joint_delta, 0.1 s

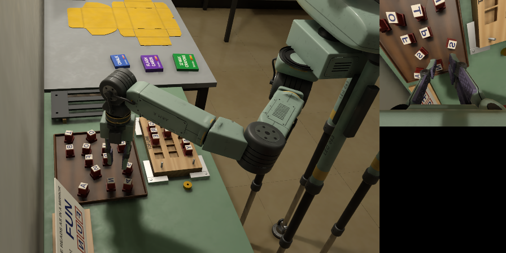R joints -54 95 83 94 84 97 68, 754 64 93, -1 0 -100, -95 31 1, 28. Torso joints 619. Base. Camera 881 838 879, -30 -71 -63, -95 28 14

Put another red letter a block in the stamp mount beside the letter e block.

R555500516366525490621500 B500500500
